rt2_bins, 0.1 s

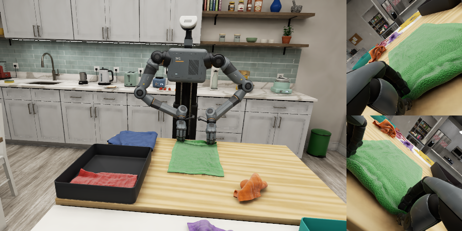R 310 -2 798, 17 0 -99, 99 1 17, 5, tips 18 39 122, 25 60 124, 6 62 124, -14 59 122. L 332 182 798, 18 1 -98, -98 -1 -18, 7, tips 18 -38 122, 25 -60 124, 6 -63 124, -14 -58 121. Base. Camera 1736 33 1388, -96 -7 -28, -8 100 3

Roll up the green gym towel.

0 128 128 128 128 128 128 255 128 129 128 127 127 128 128 127 128 128 128 128 129 128 129 128 128 128 255 128 127 128 128 128 128 128 129 128 128 128 128 128 128 128
